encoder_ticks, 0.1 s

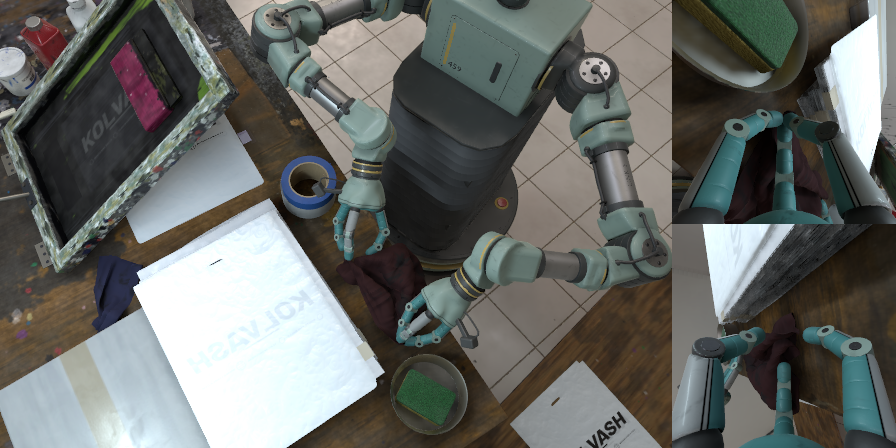R joints 101 20 -101 112 -156 71 74, 584 53 40, 69 39 -61, -63 -10 -77, 50, tips 0 -33 147, 29 17 146, -28 17 147. L joints 78 50 -69 104 -145 76 23, 656 237 33, 71 -21 -67, 66 -10 74, 0, tips 0 7 147, 10 -4 146, -5 -2 147. Torso joints 199. Camera 901 269 1029, -31 -26 -91, -64 77 0
3196,2277,894,3323,274,2854,2887,50,0,-33,147,29,17,146,-28,17,147,2936,2619,1266,3232,398,2912,2307,0,0,7,147,10,-4,146,-5,-2,147,199

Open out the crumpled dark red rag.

3271,2254,912,3246,509,2866,2787,50,0,-33,147,29,16,146,-29,17,146,2938,2619,1266,3232,399,2913,2307,5,0,-8,139,-7,4,136,13,8,134,198
